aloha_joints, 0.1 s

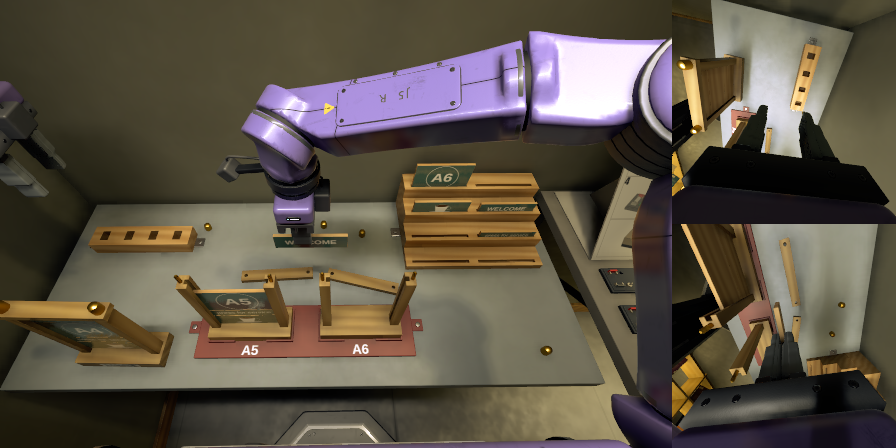R joints 124 8 67 97 99 84 -37, 418 48 215, 0 -1 -100, 100 -1 0, 5. L joints 136 73 59 96 -31 -128 -24, 472 428 302, 0 0 -100, 100 0 0, 46. Torso joints 730. Head -1 54. Camera 123 -1 656, 58 -1 -81, -2 -100 0
[2.369, 1.278, 1.038, 1.674, -0.538, -2.233, -0.414, 0.49, 2.164, 0.133, 1.161, 1.693, 1.719, 1.474, -0.650, 0.05, 0.730, -0.016, 0.951]

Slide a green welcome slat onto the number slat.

[2.369, 1.278, 1.038, 1.673, -0.537, -2.234, -0.414, 0.49, 2.187, -0.043, 1.244, 1.546, 1.766, 1.545, -0.623, 0.00, 0.730, -0.016, 0.951]
